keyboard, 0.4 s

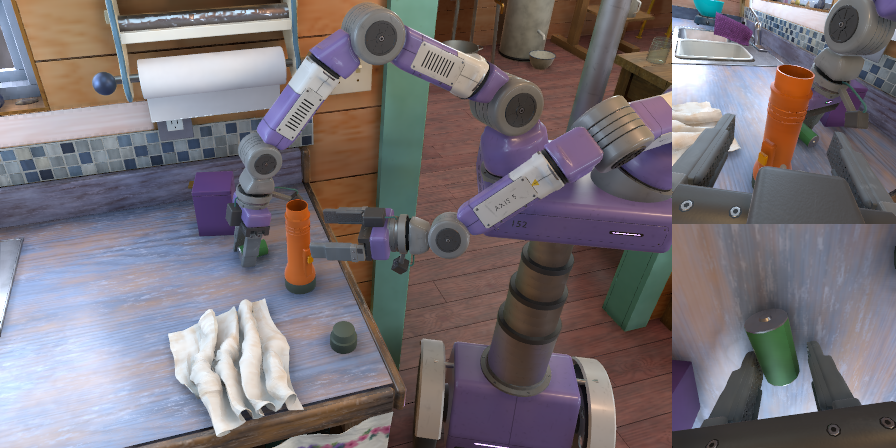R -186 747 910, -20 97 -10, 43 0 -90, 45. L -19 627 823, -97 14 21, 21 0 98, 94. Camera 1676, 0 59 80, 100 0 0

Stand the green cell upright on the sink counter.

R> d16 r2 w8 k5 j12 L> d23 r5 s5
